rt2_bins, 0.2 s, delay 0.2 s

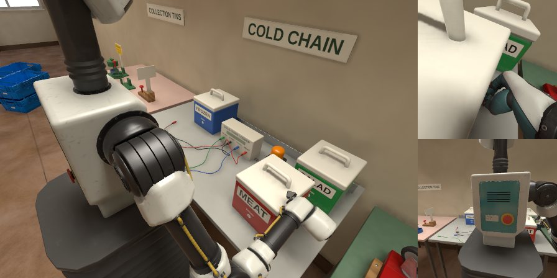R 480 -343 58, -1 35 -94, 100 -1 -1, 0, tips 14 39 123, 22 47 124, 6 49 124, -10 41 60, -21 40 55. Base. Camera -90 -460 771, 54 60 -60, 76 -65 4

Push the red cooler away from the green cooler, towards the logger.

0 124 151 130 128 128 128 255 128 127 128 128 128 128 128 128 128 128 128 128 128 128 128 128 128 128
